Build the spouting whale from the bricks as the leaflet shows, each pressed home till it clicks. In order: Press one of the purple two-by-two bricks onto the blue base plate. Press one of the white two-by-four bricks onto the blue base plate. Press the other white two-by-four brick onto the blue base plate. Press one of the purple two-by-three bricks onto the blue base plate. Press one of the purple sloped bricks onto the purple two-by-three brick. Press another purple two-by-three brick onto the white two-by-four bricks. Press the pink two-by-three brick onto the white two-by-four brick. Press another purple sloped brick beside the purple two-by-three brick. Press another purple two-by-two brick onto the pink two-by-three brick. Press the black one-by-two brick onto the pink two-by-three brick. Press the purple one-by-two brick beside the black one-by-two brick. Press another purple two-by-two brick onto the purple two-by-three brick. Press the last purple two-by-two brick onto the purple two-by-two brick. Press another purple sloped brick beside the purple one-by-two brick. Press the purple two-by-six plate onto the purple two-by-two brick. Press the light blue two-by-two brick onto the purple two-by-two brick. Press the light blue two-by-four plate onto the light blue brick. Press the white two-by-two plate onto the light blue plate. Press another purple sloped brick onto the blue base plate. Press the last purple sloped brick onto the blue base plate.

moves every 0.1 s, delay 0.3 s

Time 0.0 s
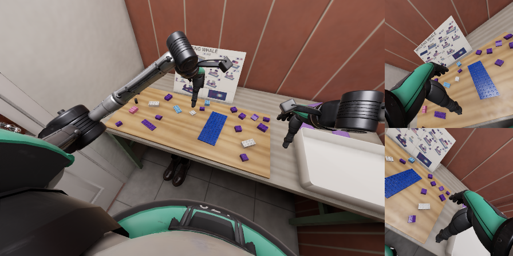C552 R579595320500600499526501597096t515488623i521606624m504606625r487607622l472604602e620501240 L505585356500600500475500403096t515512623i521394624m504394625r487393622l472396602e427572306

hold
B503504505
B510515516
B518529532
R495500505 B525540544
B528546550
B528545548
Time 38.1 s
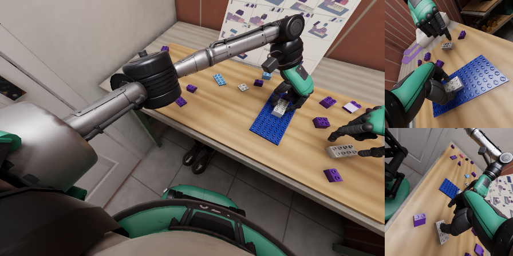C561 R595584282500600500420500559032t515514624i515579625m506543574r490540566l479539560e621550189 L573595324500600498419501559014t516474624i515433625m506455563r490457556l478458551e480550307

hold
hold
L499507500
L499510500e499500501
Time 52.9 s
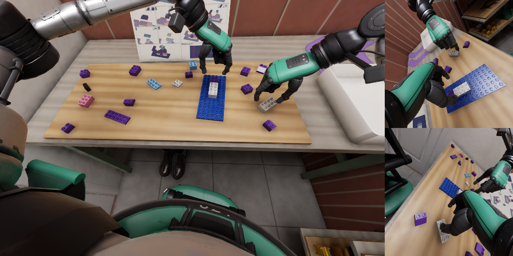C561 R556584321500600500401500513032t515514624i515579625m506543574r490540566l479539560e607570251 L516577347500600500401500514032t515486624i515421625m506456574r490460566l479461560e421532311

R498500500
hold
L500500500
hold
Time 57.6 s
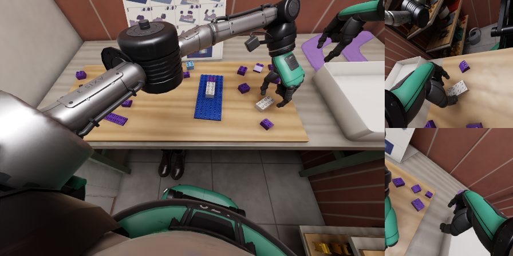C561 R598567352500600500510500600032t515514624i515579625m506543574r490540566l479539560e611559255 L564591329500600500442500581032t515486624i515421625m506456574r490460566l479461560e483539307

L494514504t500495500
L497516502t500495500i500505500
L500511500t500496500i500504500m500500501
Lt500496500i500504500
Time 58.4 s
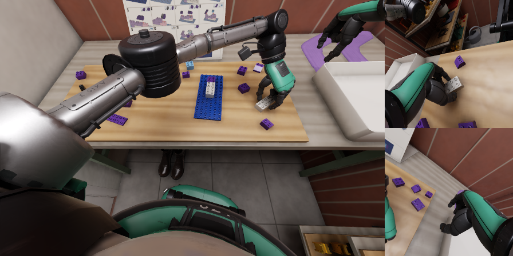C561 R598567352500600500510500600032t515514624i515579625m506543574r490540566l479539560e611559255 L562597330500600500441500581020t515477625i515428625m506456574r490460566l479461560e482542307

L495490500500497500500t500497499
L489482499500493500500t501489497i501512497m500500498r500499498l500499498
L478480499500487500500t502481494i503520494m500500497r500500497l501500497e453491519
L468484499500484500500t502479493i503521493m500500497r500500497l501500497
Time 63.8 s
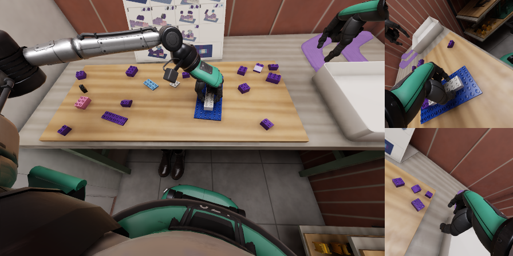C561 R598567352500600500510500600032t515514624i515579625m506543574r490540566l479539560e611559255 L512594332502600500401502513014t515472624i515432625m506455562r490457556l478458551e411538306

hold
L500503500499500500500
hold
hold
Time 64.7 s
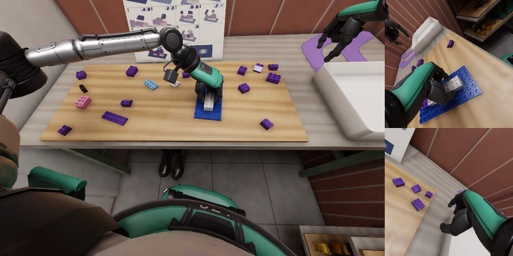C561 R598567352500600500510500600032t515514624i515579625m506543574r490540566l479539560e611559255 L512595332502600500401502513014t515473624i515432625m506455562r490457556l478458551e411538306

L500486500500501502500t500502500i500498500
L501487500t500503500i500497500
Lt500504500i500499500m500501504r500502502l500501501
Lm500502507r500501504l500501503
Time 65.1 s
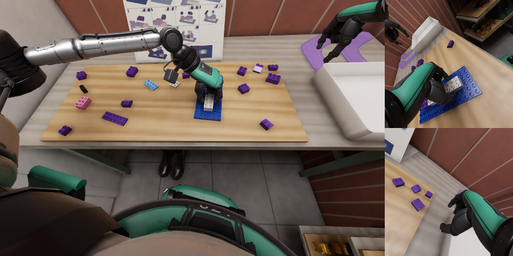C561 R598568352500600500510500600032t515514624i515579625m506543574r490540566l479539560e611559255 L512595332502600499401502513017t515475624i515429625m506455562r490457556l478458551e411538306

L499500500m500501508l500501503
Lt500497500i500502500m500500508r500501508l501502507
Lt500491500i500508500
Lt500488500i500512500
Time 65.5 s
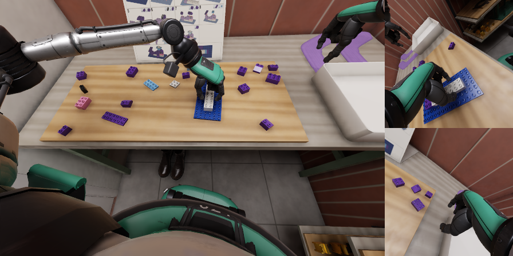C561 R598568352500600500510500600032t515514624i515579625m506543574r490540566l479539560e611559255 L512591332500600499401500514021t515478624i515428625m506456566r490459558l478459552e412536307

Lt500489500i500512500
Lt500497499i500504499
Lt501490497i502510497m500500498r500500498l500499499
Lt500498500i500502500m499500500r500500501l500500501
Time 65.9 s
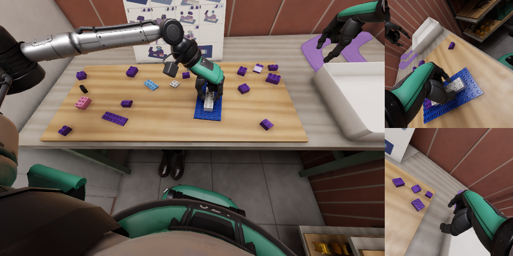C561 R598567352500600500510500600032t515514624i515579625m506543574r490540566l479539560e611559255 L512591332500600499401500514010t515471624i515435626m506457574r490460566l479461559e412536307

Lt500496499i500505499m500500499r500500499l501500500
Lt501490497i502511496m500500497r500500497l500500498
Lt502482493i504518492r500500497l501500497
Lt502485494m500500497r500500497
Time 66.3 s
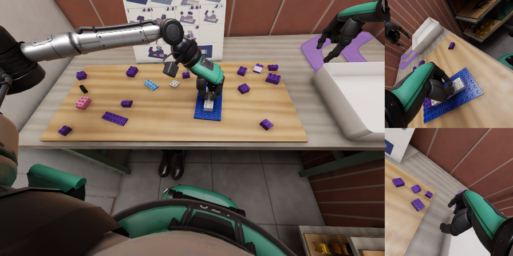C561 R598568352500600500510500600032t515514624i515579625m506543574r490540566l479539560e611559255 L512591332500600499401500514000t516462623i516445624m506457573r490460566l479461559e412536307

Lt499505502i499494502m500500503r500500503l500500502
Lt500503501i500496502m500500503r500500502l500500502
L500502500500500499500t499506501i499493502m500500503r500500503l500500502
L499506500499500497500t500503501l500500501
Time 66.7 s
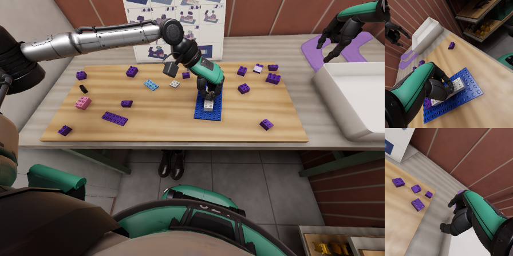C561 R598568352500600500510500600032t515514624i515579625m506543574r490540566l479539560e611559255 L512591332500600499401500514000t516459622i517449623m506456570r490460562l479461557e412536307

L499511500499500496500i499495502m500500501
L498515500499500496500
L498517500
L498519500499500501500i498495502
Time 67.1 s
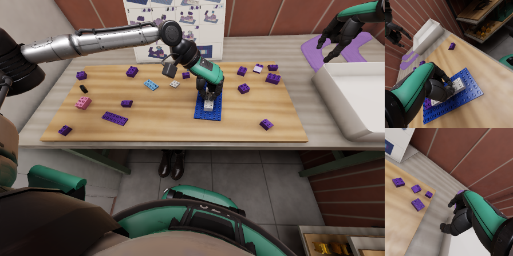C561 R598567352500600500510500600032t515514624i515579625m506543574r490540566l479539560e611559255 L512592332504600499401505514000t515464624i517445625m506456574r490460566l479461559e411538306

L499519500500500506500t500498500i498494502
L500519500500500510500i498493502
L500519500501500512500t500497500i498491502
L499519501501500512500t501496499i498489502
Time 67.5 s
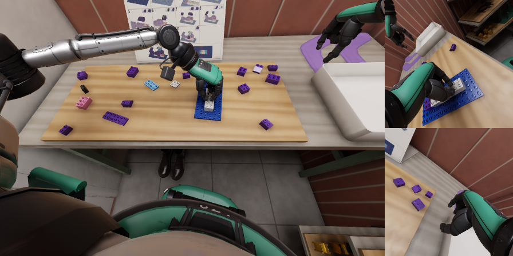C560 R598567353500600501510499600032t515514624i515579625m506543574r490540566l479539560e611559256 L513592333506600499401506514000t515466625i516447625m506456574r490460566l479461559e411539307

L497519501500500509500t501495499
L496518501499500504500i497486504
L494517501499500498500t501495499i497485505
L493515501498500494500i497484505
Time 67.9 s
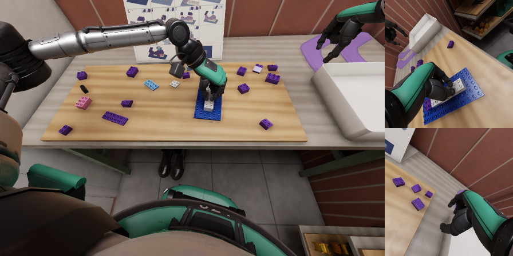C560 R598567352500600501510499600032t515514624i515579625m506543574r490540566l479539560e611559256 L513592333494600501401494514000t515465625i517448623m506456574r490460566l479461559e415536310

L494511501498500496500i497483504e491504495
L496506501499500499500t500497499i497483504e496499498
L498503500t500499499i497484503
L500502500t499502500
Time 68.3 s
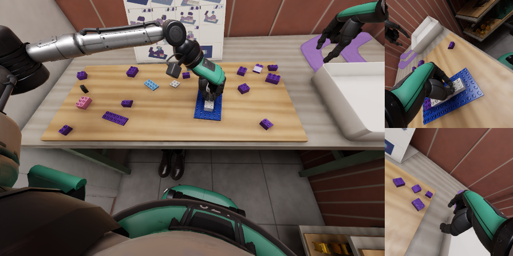C561 R598567352500600500510499600032t515514624i515579625m506543574r490540566l479539560e611559256 L513592332501600499401501513000t515461624i516445625m506456574r490460566l479461559e412537308

L501499500i500504499
Lt500503501i502510498
Lt500503501i502510498
hold
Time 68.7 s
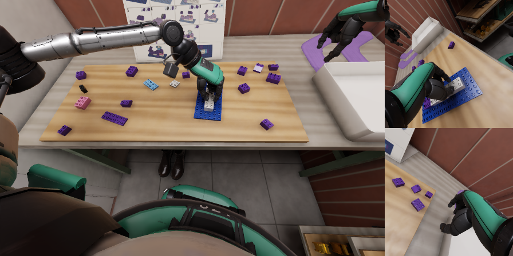C561 R598567352500600500510500600032t515514624i515579625m506543574r490540566l479539560e611559255 L512592332500600499401500514002t515461624i514431628m506456574r490460566l479461559e412536306

Lt500501500
L499498499i500502499
L499497499501500500500i500502499
L499499500i500502499
L499504500500500498500
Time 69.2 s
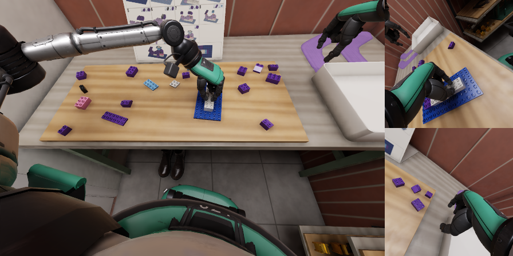C561 R598567352500600500510500600032t515514624i515579625m506543574r490540566l479539560e611559255 L512592332500600499401500514001t515464624i516441626m506456574r490460566l479461559e412536307

L499511500500500497500i500499500
L499514500500500496500
L497517500499500496500t500499500i499498501
L497519500498500497500t501494498i499500500
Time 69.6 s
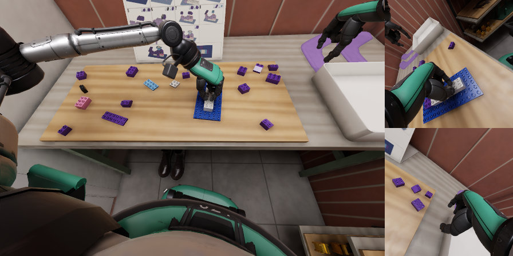C561 R598567352500600500510500600032t515514624i515579625m506543574r490540566l479539560e611559255 L512592332502600500401502513000t515464624i516444625m506456574r490460566l479461559e411537306

Lt501491497i500502499m500500498r500499498l500500498
Lm500500497r500500497
L499516500500501506500m500500497r500500497l501500498
L500513499501501510500m500500497r500500498l501499498
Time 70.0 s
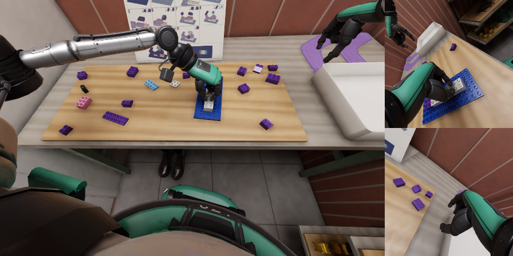C560 R598567352500600501510499600032t515514624i515579625m506543574r490540566l479539560e611559256 L512593333509600500401509513001t515467625i517446623m506456574r490460566l479461559e409539306

L500508499i500501501
L498502500499500505500t500490498i500501501r500499499
L498500500t500489497i500502500m500500499r500499499l500500499
L499498500
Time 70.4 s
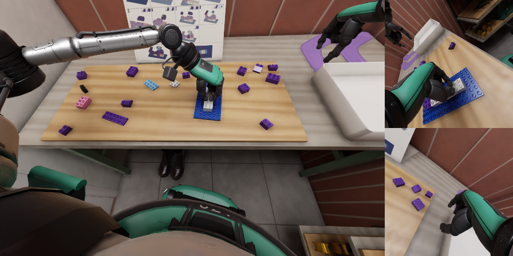C561 R598567352500600500510500600032t515514624i515579625m506543574r490540566l479539560e611559255 L512593332502600501401501514000t516465624i517448623m506456570r490460562l479460556e411537307

Lt500497499i500501500m500500499r500500499
Lt499505501i499495502m500500502r500500502l500500502
hold
Lm500500502
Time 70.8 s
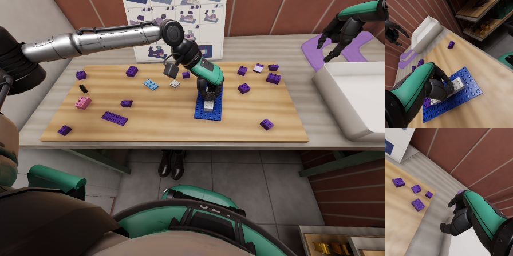C561 R598567352500600500510500600032t515514624i515579625m506543574r490540566l479539560e611559255 L512592332499600500401500514000t516459623i517447624m506456569r490459561l479460555e412537307

L499499500t500505501i499496500m500500502r500500502l500500502
L500494499t500510501i499491500m500500502
L499489500500499500500t500514500i499486500m500500502
L494488504500495500500t500517500i499483500r500501501l500501501e493491497
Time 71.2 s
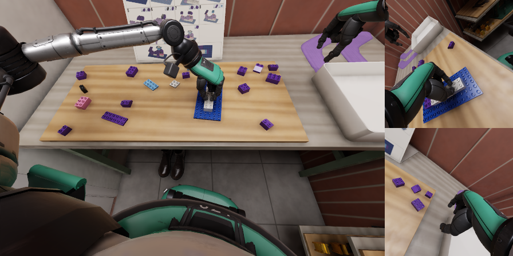C561 R598567352500600500510500600032t515514624i515579625m506543574r490540566l479539560e611559255 L512592332499600500401499514000t515464624i516442625m506456572r490459564l479460558e412537307

L488490507500489500500t500513500i500486500
L485495509500484500500t500508500i500492500m500500501
L483498511500482500500
L482500512500481500500
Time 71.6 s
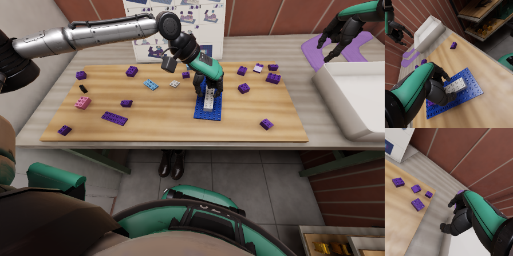C561 R598567352500600500510500600032t515514624i515579625m506543574r490540566l479539560e611559255 L510588333499600500400499509024t515480624i515426625m506456574r490460566l478461559e410535306

L482500512500481500500
L482500511501481500500
L482499511501481500500
L482499511500480500500
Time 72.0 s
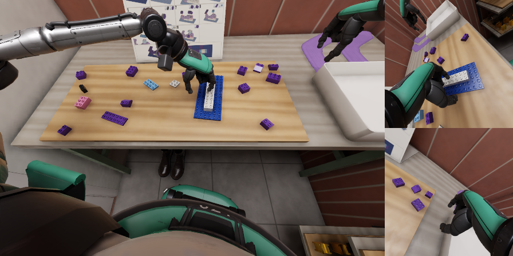C561 R598567352500600500510500600032t515514624i515579625m506543574r490540566l479539560e611559255 L503587337500600499402500483032t515485624i515421625m506456574r490460566l478461560e404533302

L483500511500481500500
L482500512500481500500
L482500511500481500500e492496492
L482500511500480500500
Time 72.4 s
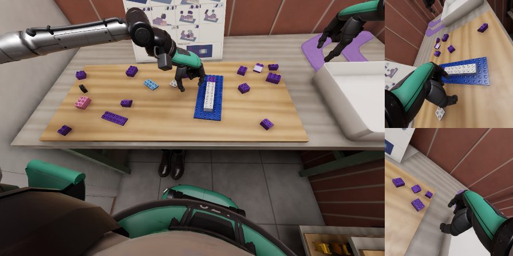C561 R598567352500600500510500600032t515514624i515579625m506543574r490540566l479539560e611559255 L496587342500600500410500456032t515485624i515421625m506456574r490460566l478461560e398532297

L482500511500481500500
L482500512500481501500
L482499512500481501500
L483499512500481500500
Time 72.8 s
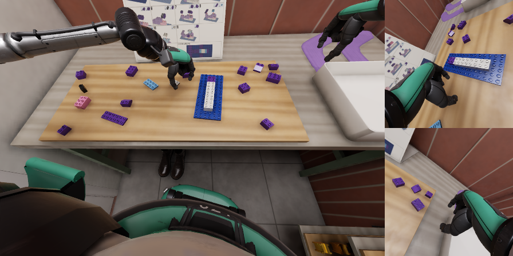C561 R598567352500600500510500600032t515514624i515579625m506543574r490540566l479539560e611559255 L488587346500600500426500433032t515485624i515421625m506456574r490460566l478461560e395531293

L483500511501481500500
L482500511501480500500
L482500511500480500500
L482500511500481500500
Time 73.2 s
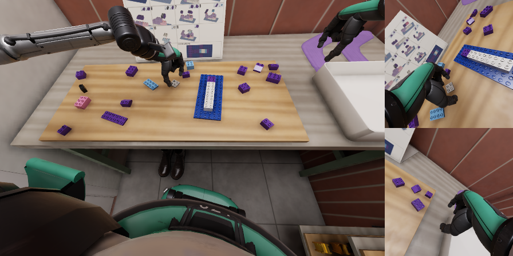C561 R598567352500600500510500600032t515514624i515579625m506543574r490540566l479539560e611559255 L480586352500600500450500414032t515485624i515421625m506456574r490460566l478461560e392531291

L483500511500481501500
L483500512500481501500e503497503
L484499511500482500500
L489499507500489500500
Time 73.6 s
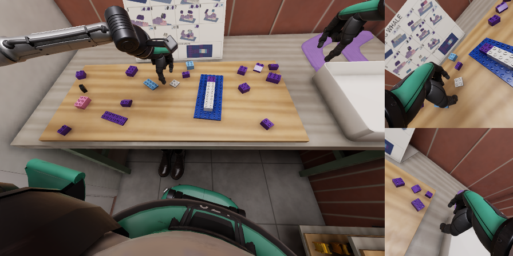C561 R598567352500600500510500600032t515514624i515579625m506543574r490540566l479539560e611559255 L472587356500600500476500403032t515485624i515421625m506456574r490460566l478461560e392532290

L496501502500496500500
hold
hold
L493499504500492501500
